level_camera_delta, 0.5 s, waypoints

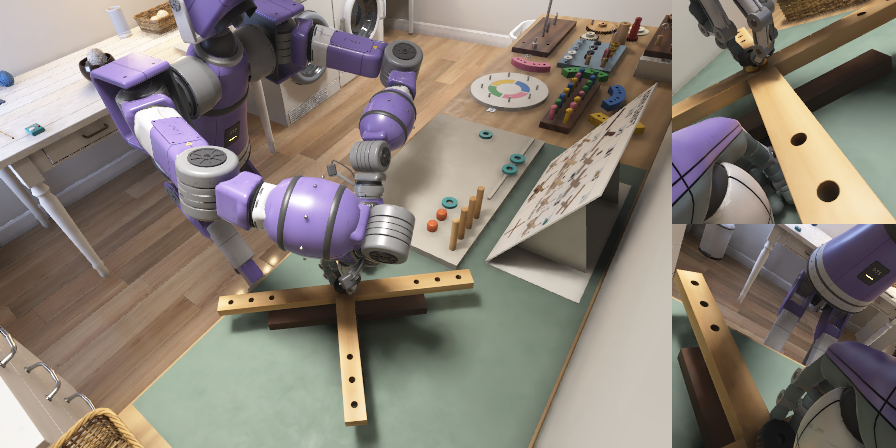R -51 628 485, -1 100 0, -65 -1 76, 25, tips 16 28 123, 24 68 125, 5 68 125, -10 40 63. L -24 717 631, -17 98 -1, -5 0 100, 20, tips 15 -29 124, 24 -64 125, 6 -65 125, -10 -40 66. Base. Camera 736, -7 70 71, 99 10 0

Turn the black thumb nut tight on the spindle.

R500503501500572499485t503529489i498483496m500485495r500501495 L500500500500500500501t500500500i500500500m500501500r500500500 B500500500
